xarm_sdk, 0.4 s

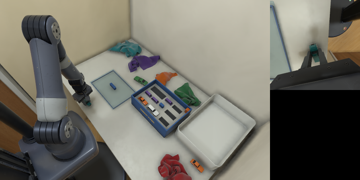R 256 233 828, 0 0 -100, -97 -26 0, 24. Base. Camera 150 -399 1690, 38 47 -80, 78 -63 -1
arm.set_servo_cartesian([255.6, 232.7, 828.3, 179.9, -0.2, -74.8])
arm.set_gripper_position(187)
base.move(0.0, 0.0, 0.0)

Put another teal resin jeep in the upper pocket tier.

arm.set_servo_cartesian([279.0, 195.4, 892.3, 180.0, -0.1, -76.0])
arm.set_gripper_position(2)
base.move(0.0, 0.1, 0.0)
